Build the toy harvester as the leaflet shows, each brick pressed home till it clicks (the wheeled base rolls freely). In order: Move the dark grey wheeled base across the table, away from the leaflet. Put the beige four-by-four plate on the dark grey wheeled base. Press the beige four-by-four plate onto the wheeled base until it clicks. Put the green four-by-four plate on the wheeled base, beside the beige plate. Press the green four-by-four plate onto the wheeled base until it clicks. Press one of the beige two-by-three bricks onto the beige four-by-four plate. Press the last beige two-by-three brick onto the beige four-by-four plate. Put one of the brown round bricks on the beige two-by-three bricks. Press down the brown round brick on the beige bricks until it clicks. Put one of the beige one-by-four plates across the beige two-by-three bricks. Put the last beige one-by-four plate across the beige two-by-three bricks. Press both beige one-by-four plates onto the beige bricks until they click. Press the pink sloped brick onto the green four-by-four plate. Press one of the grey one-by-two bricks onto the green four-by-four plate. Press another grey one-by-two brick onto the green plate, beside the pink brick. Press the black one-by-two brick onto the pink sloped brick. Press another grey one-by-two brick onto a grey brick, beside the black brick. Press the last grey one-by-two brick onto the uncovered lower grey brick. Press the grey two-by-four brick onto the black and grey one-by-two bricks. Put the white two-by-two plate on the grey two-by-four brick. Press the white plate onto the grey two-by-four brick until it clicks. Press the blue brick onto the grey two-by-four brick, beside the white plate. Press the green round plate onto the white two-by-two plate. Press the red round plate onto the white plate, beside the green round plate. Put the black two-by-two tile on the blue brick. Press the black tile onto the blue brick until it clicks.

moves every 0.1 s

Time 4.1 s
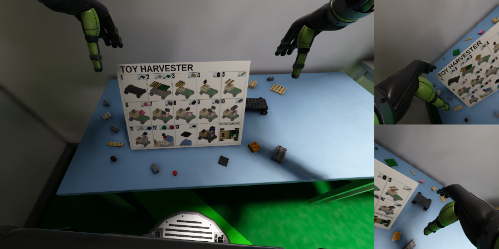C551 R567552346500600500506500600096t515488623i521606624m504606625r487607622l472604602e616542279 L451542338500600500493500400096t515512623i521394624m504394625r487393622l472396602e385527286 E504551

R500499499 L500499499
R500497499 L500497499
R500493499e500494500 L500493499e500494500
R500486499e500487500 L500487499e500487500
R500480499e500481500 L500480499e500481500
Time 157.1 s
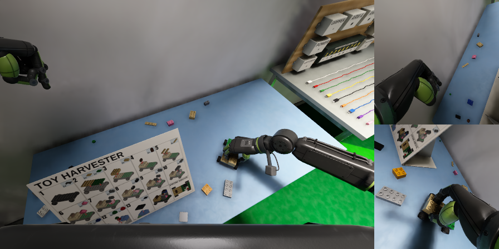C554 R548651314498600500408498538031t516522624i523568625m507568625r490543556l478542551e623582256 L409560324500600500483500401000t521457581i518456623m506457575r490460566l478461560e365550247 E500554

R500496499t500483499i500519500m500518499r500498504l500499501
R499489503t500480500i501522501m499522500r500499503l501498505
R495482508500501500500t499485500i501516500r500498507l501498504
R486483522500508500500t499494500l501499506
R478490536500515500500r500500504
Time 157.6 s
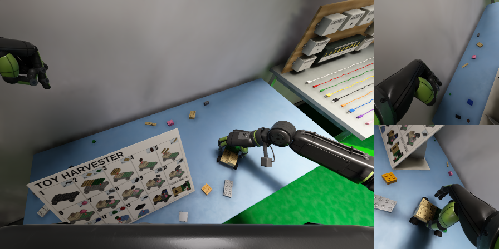C554 R543645321498600500411498545072t515503624i524590625m507590625r490541563l479539557e622583260 L409560324500600500483500401000t521457581i518456623m506457575r490460566l478461560e365550248 E500554

R474496544500521500500r500500502l500500504
R473499546500526500500r500500502l500500502
R473501545500530500500
R473503544500532500500
R473503545500533499500
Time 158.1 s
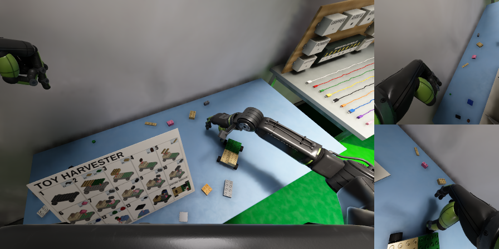C554 R529645346498600500445499584072t515503624i524590625m506590625r490541565l478539559e604597274 L409560324500600500483500401000t521457581i518456623m506457575r490460566l478461560e365550247 E500554

R473503545500533499500
R473503545501533499500
R473503545501532499500
R473503545501530499500
R473504545500527499500
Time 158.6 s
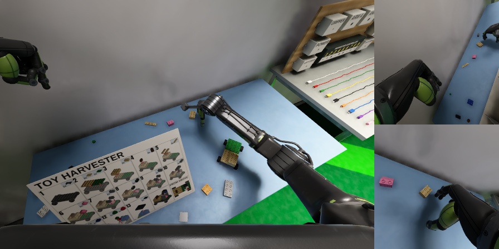C554 R514647370498600500500500600072t515503624i524590625m506590625r490541565l478539559e573605289 L409560324500600500483500401000t521457581i518456623m506457575r490460566l478461560e365550247 E500554

R476505540500521499500
R480507534501515499500
R487509522501509499500
R493509512
R499506505
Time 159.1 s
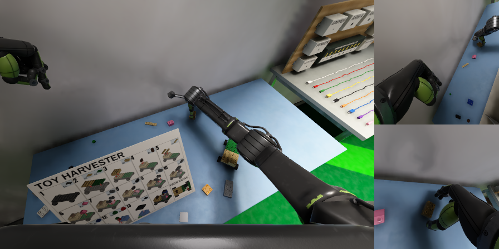C554 R506652384499600499519501598072t515503624i524590625m506590625r490541565l478539559e550598298 L409560323500600500483500401000t521457581i518456623m506457575r490460566l478461560e366550247 E500554

hold
hold
hold
hold
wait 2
R501504498t500506500i500495500m500495500
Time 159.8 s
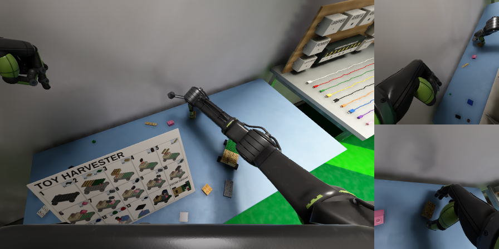C554 R506652384499600500519500598072t515503624i524590625m506590625r490541565l478539559e549598298 L409560324500600500483500401000t521457581i518456623m506457575r490460566l478461560e366550247 E500554

R500510498
R500513498501500499500t500506500i500495500m500495500
R501512498t500505500i500495500m500495500
R500511498t500505500i500495500m500495500e498497501
R500508499t500505500i500495500m500495500e498496503
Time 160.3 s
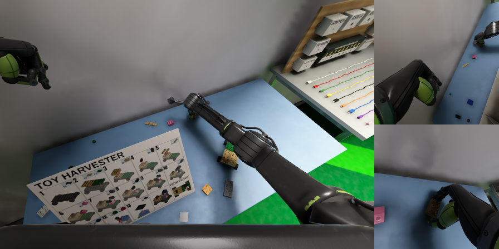C554 R506659384500600501519499598054t515512624i524581625m506582625r490541565l478539559e547598298 L409560324500600500483500401000t521457581i518456623m506457575r490460566l478461560e366550247 E500554

R502504500t500504500i500495500m500495500e498497502
Rt500504500i500495500m500495500
Rt500504500i500495500m500495500
Rt500504500i500495500m500495500
Rt500499500i501500500m500498500
Rt501506500i500498500
Rt501512498i499496499m500496498r500500497l501500498
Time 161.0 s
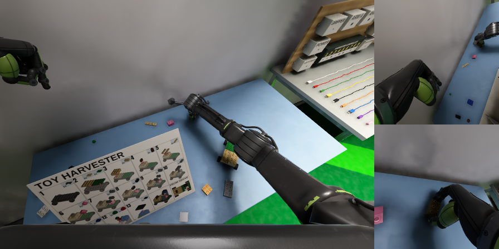C554 R506660384500600501519499598046t515515624i524576625m506576626r490541565l478539559e547598298 L409560324500600500483500401000t521457581i518456623m506457575r490460566l478461560e366550247 E500554

Rt501517497i499493499m500494498
R501497499i499492499m500493498l501500497
R500489499t501516497i499491498m500491498r500500497
R500479499l500500498
R501466499r500500497l500500498
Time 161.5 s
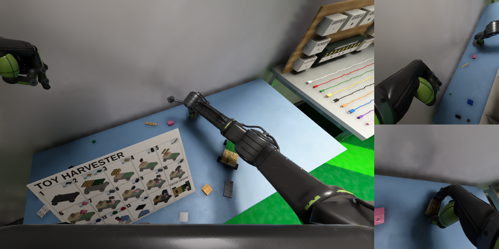C554 R506657384500600501519499598042t515518624i524575625m507575625r490541562l479540556e549597298 L409560324500600500483500401000t521457581i518456623m506457575r490460566l478461560e366550247 E500554

R502456499r500500497l500500498
R501450500
R501450500i500492499r500501497l500501498
R500449499e506482511
R500449499
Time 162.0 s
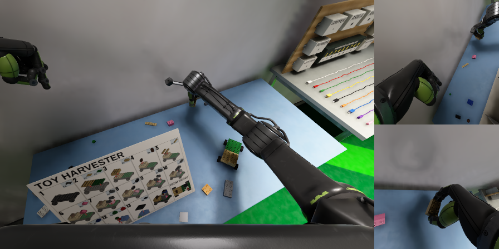C554 R506631384500600501519499598042t515517624i524575625m507575625r490541557l479540553e554592302 L409560324500600500483500401000t521457581i518456623m506457575r490460566l478461560e366550247 E500554

R501449499m499492498r499501499l500501498
R501449499
R501449499
R500450499t500516498r500501499
R500452499
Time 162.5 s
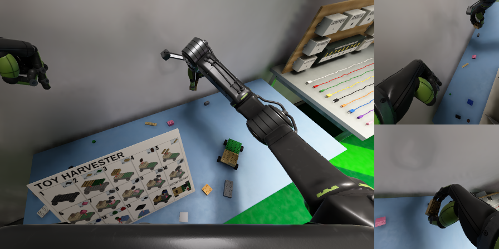C554 R506604384500600501519499598043t515517624i524575625m506575625r490542556l478541551e554581308 L409560324500600500483500401000t521457581i518456623m506457575r490460566l478461560e366550247 E500554

R501456499
R501465499
R501474499
R501486499
hold
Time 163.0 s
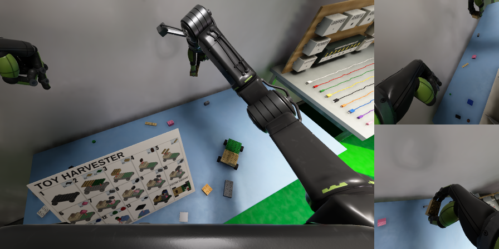C554 R506588384501600501519499598043t514517624i524575625m506575625r490543556l478541551e552572311 L409560324500600500483500401000t521457581i518456623m506457575r490460566l478461560e366550247 E500554

hold
hold
B492502500
B478506500
B463510499
B452512499
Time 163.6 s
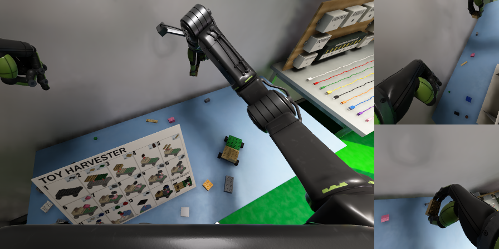C555 R505588382500600500519500598043t514517624i524575625m506575625r490543556l478541551e551572308 L409561322500600499483499401000t521457581i518456623m506457575r490460566l478461560e365549242 E500554

B446514500
B445514500
B450513499
Rt502516497i499492499 B459511499
B473507499
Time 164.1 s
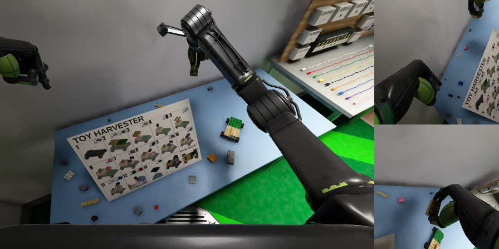C554 R506587385501600501519499598043t514517624i524575625m506575625r490543556l478541551e552573313 L409560324500600501483501401000t521457581i518456623m506457575r490460566l478461560e366550249 E500554

B488503500
hold
hold
hold
hold
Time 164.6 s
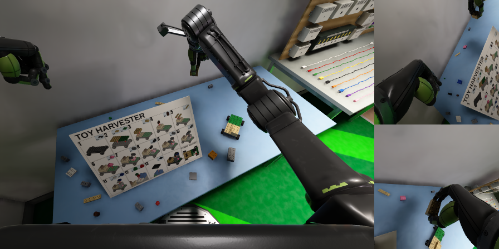C554 R506588384500600500519500598043t515517624i524575625m506575625r490543556l478541551e552572310 L409561324500600500483500401000t521457581i518456623m506457575r490460566l478461560e365550246 E500554

hold
hold
hold
hold
hold
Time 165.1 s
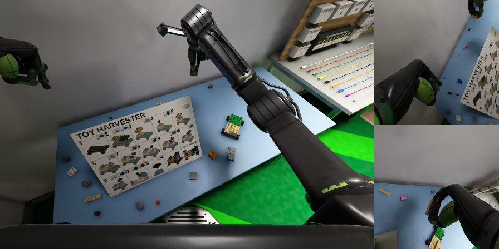C554 R506588384501600501519499598043t515517624i524575625m506575625r490543556l478541551e552572311 L409560324500600500483500401000t521457581i518456623m506457575r490460566l478461560e366550247 E500554

R508507495500501500500
R515516489
R523527484500503500500
R530534481500504500500e532527487
R533539479500505500500e538524485
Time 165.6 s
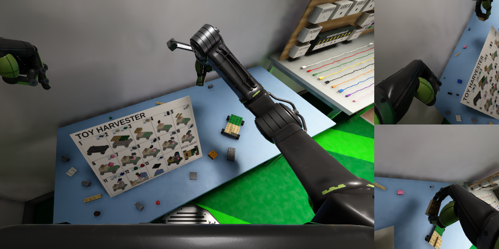C554 R514599378501600501523499597043t515517624i524575625m506575625r490543556l478541551e562582307 L409560323500600500483500401000t521457581i518456623m506457575r490460566l478461560e366550247 E500554

R533540479500506500500e535523482
R532540479500507501500
R532540479499507501500
R532539479499506500500
R533539479500506500500
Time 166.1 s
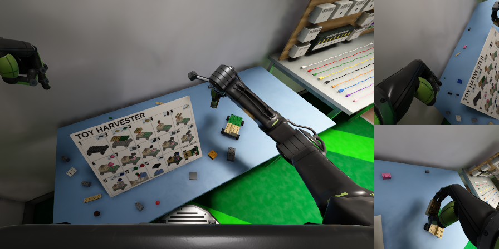C554 R531621367500600501534500594043t515517624i524575625m506575625r490543556l478541551e579596295 L409560324500600500483500401000t521457581i518456623m506457575r490460566l478461560e365550247 E500554

R533540479500506500500
R532540480500506500500
R529537482500505500500
R524533484500503500500
R516526489
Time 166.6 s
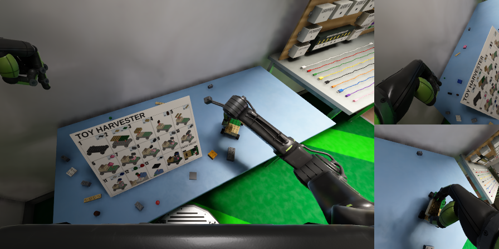C554 R547642358500600501543499590043t515517624i524575625m506575625r490543556l478541551e590604280 L409560324500600500483500401000t521457581i518456623m506457575r490460566l478461560e365550247 E500554

R509519494
R504510497
hold
Rt500516497m500493499
hold
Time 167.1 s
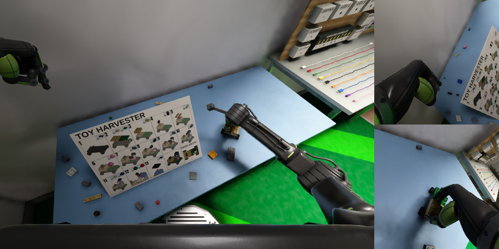C554 R549647357500600501543499590043t515517624i524575625m506575625r490543556l478541551e591606277 L409560324500600500483500401000t521457581i518456623m506457575r490460566l478461560e365550247 E500554

hold
hold
hold
R502500499500501500500
R504500498499502501500
R505501497499502501500
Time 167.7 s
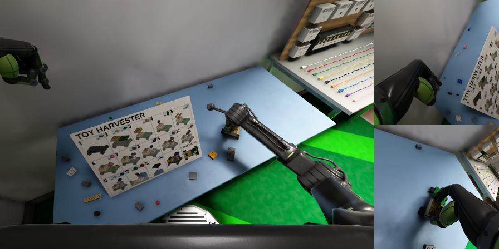C554 R549647356499600500544500590043t514518624i524575625m506576626r490543556l478541551e591606277 L409560324500600500483500401000t521457581i518456623m506457575r490460566l478461560e365550247 E500554

R504501498
R502501499
R502501499
R502501499
R502501499
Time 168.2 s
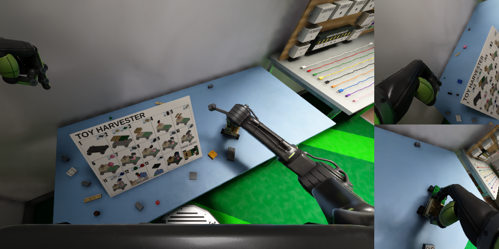C554 R550648356499600500545501589043t514518624i524575625m506576626r490543556l478541551e592606276 L409560324500600500483500401000t521457581i518456623m506457575r490460566l478461560e365550247 E500554

R501501499
hold
R500501499
R500503499
R501504499t502516497m499492498
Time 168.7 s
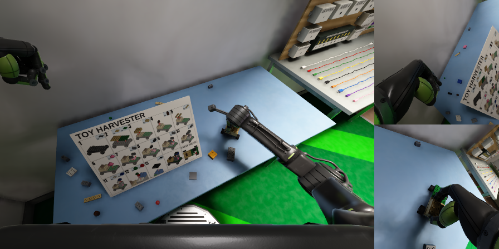C554 R550650356499600500545501589043t514518624i524575625m506576626r490543556l478541551e592606276 L409560324500600500483500401000t521457581i518456623m506457575r490460566l478461560e365550247 E500554

R501504499
R501506499
R501499499
hold
hold
